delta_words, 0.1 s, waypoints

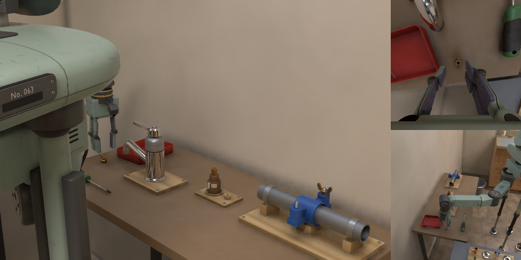R -272 574 1567, 0 100 0, -83 0 -56, 42. Base. Camera 1413, 0 32 95, 100 0 0

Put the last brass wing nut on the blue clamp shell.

R left 1 down 8 near 2 tipaway 0 close 3 B501499500
